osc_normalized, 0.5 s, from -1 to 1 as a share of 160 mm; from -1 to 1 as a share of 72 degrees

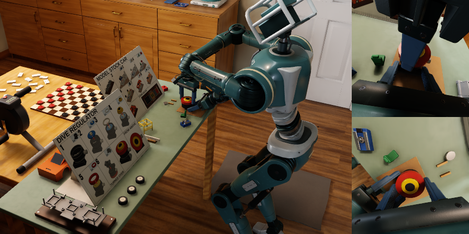R 476 13 59, 0 0 -100, 100 -8 0, 66. L 448 8 21, 80 15 -58, 18 -98 -1, 55. Base. Camera -491 1489 1090, 48 -69 -54, -81 -58 1

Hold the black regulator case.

[-0.004, -0.002, 0.000, 0.002, 0.002, 0.003, -0.48, 0.000, 0.000, 0.000, 0.000, 0.000, 0.000, 0.18, 0.000, 0.000, 0.000]
